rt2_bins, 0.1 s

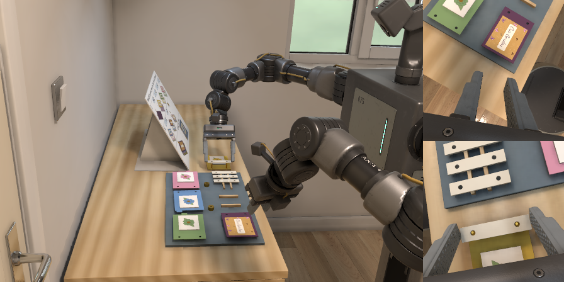R 476 -352 862, 3 53 -85, 100 -6 0, 84. L 482 179 976, 14 -55 -82, -97 -26 1, 28. Base. Camera 747 1015 1483, -16 -91 -37, -99 16 4

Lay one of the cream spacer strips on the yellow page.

0 128 128 126 128 128 128 72 128 128 128 128 128 128 191 128 128 128
